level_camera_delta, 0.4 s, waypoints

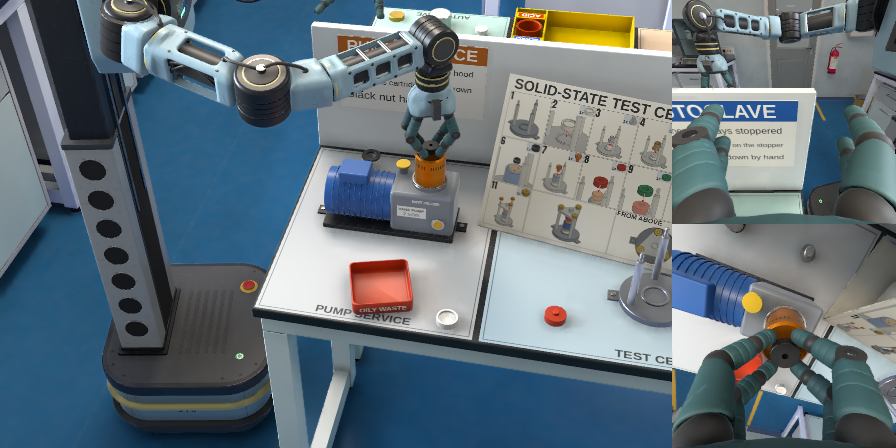R 126 1053 1382, 0 100 0, 99 0 11, 13, tips 19 -14 131, 19 15 131, -19 14 131, -19 -15 131. L -16 957 1745, -24 11 -96, -97 1 25, 112, tips 19 66 131, 19 -66 131, -19 -66 131, -19 66 131. Base. Camera 2050, -3 67 74, 100 5 0

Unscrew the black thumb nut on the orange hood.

R500500501500493500509t500496500i500505500m500505500r500496500 L500500501 B500500500
